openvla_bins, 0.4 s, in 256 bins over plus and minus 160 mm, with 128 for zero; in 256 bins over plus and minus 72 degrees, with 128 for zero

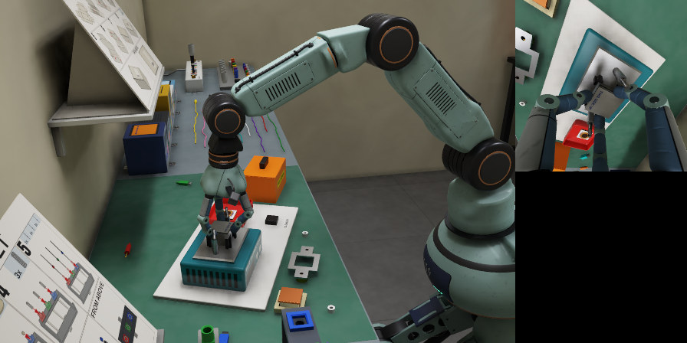R -73 117 1068, -3 90 43, -97 -13 20, 39, tips 0 -23 144, 27 13 146, -27 12 146. Base. Camera 1469, -4 -91 -42

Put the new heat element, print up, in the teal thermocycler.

128 135 131 128 128 128 44 128 128 128 128 128 128 128 128 128 128 128 128
